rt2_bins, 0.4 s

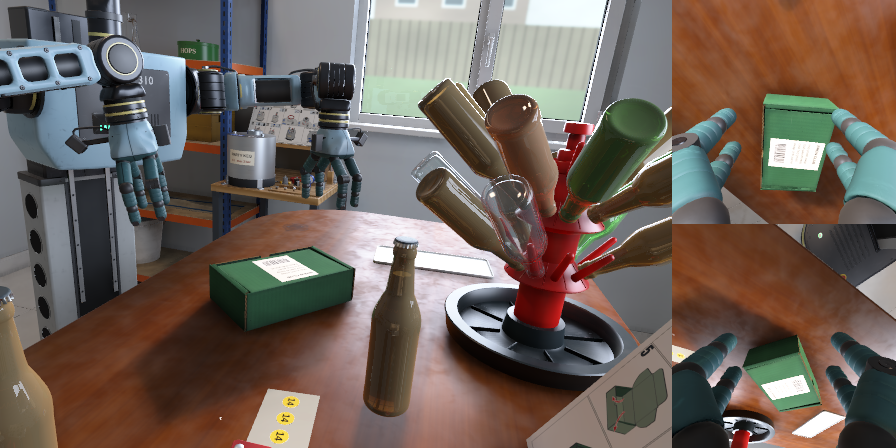R 350 -110 936, 14 14 -98, -79 62 -2, 87, tips 19 -51 131, 19 51 131, -19 51 131, -19 -52 131. L 486 200 933, 3 -1 -100, 98 -21 3, 87, tips 19 52 131, 19 -52 131, -19 -52 131, -19 52 131. Base. Camera 983 -517 1136, -53 80 -29, 82 57 7

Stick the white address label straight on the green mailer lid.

0 128 128 128 128 128 128 56 128 128 128 128 128 128 128 128 128 128 128 128 128 130 128 128 128 128 56 128 128 128 128 128 128 128 128 128 128 128 128 128 128 128
